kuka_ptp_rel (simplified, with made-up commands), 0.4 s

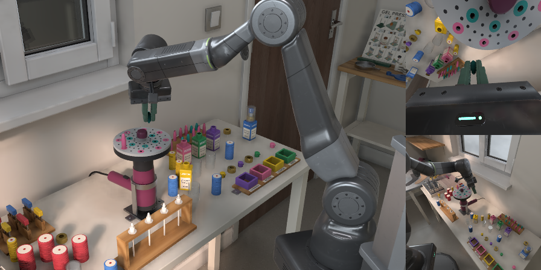R joints -53 35 72 -17 63 59, 507 396 253, 31 0 -95, -1 100 -1, 11. Torso joints 424. Base. Camera -715 583 831, 85 -24 -46, -26 -96 2

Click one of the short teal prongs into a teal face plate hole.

PTP_REL {A1 -7.44, A2 -2.22, A3 1.84, A4 -1.06, A5 2.42, A6 7.45}
GRIP(0.0)
